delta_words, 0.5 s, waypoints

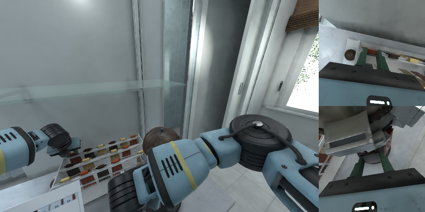R -24 426 266, 23 80 55, 92 0 -39, 46. L -467 434 448, -24 87 43, 88 0 48, 27. Base. Camera 595, 0 34 94, 100 0 0

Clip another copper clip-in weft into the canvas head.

R right 4 down 1 away 8 tipaway 0 close 12 L tipaway 0 close 12 B500500500
